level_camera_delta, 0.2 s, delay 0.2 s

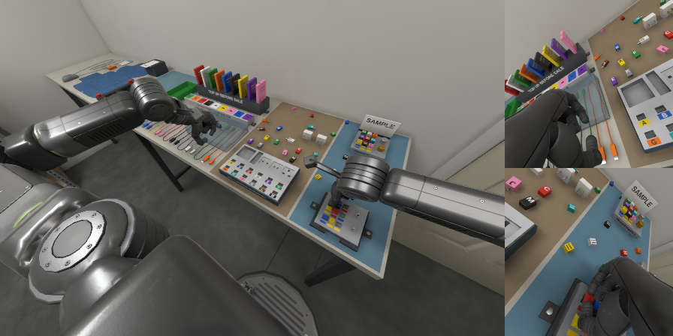R 215 476 247, -9 99 -13, 58 16 80, 3, tips 18 33 107, 19 59 108, 6 44 67, -10 41 60, -21 40 54. L -177 377 442, 0 100 0, -43 0 -90, 10, tips 18 -29 106, 18 -65 108, 6 -43 74, -10 -40 66, -21 -39 59. Base. Head 37 46. Camera 499, -5 78 63, 100 7 0

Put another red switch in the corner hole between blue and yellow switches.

R500504500500500500497t500504498i500497499m500500500r500500500l500500500 L500500500500500500501t500500500i500500500m500500500r500500500l500500500
